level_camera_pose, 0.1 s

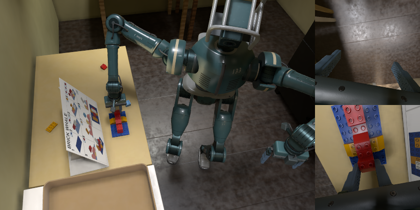R -177 1230 851, 0 100 -1, -97 0 -22, 31. L 508 942 428, 0 100 0, 99 0 -16, 110. Base. Camera 1292, 3 81 59, 100 -4 0
R456808463500600499403500478031 L627735357500600500599500484110 B500500500

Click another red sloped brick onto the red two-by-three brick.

R456808463500600500403500478001
